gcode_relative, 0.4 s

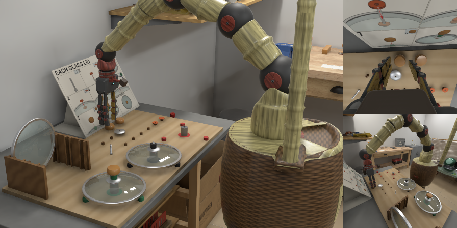R 719 -196 67, 0 0 -100, -17 -99 0, 54. Base. Camera -52 1391 772, 28 -89 -37, -95 -30 1

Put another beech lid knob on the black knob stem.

G91 G1 X0.6 Y0.2 Z-23.2
